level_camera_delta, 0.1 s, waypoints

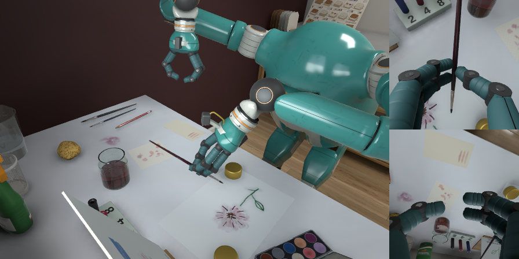R -35 326 784, -6 99 -12, 92 0 -39, 22, tips 0 -20 130, 12 19 130, -12 19 131. L 13 428 501, -61 79 -4, -8 -1 100, 2, tips 0 10 145, 12 -9 147, -12 -9 147. Base. Camera 536, 1 54 84, 100 -1 0

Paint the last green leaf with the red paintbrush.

R499500500500499499501t500499501i500501501m500500500 L390440516500505514498t500486494i500513494m500510495 B500500500
